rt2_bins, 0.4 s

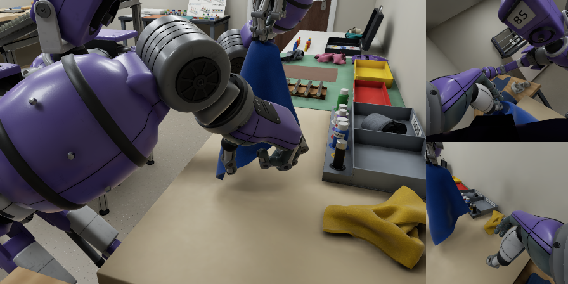R 542 -147 212, -18 36 -92, 83 55 5, 55, tips 15 12 125, 23 82 126, 6 83 125, -10 40 67. L 483 108 342, -12 -40 -91, 28 86 -42, 0, tips 14 -38 125, 24 -51 126, 6 -51 126, -10 -43 55. Base. Camera 629 -566 455, -30 84 -45, 94 34 0

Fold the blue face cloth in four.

0 149 178 126 136 140 156 136 128 129 128 128 128 128 129 126 128 128 129 127 128 128 128 128 128 128 255 128 128 128 128 128 128 128 128 128 128 128 128 128 128 128
